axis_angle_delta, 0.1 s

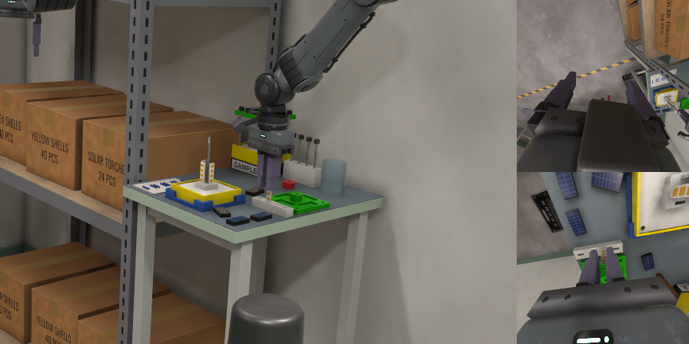R 131 -265 842, 0 0 -100, 86 51 0, 16. L 392 279 1072, 0 0 -100, 0 -100 0, 94. Base. Camera -1610 219 1339, 93 -25 -25, -24 -97 8

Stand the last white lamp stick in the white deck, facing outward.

right position: 0.1 0.1 0.0; rotation: 0.82 -0.51 0.25 0.1; gripper: 0.7
left position: 0.0 0.0 0.0
